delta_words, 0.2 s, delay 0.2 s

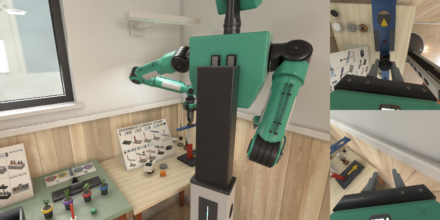R 564 433 1137, 12 64 76, 99 0 -15, 43. L 167 439 1341, 0 100 -1, 45 -1 -89, 34. Base. Camera 766, -1 26 96, 100 3 0

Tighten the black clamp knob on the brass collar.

R right 0 L down 1 ccw 10 open 12 B500500500
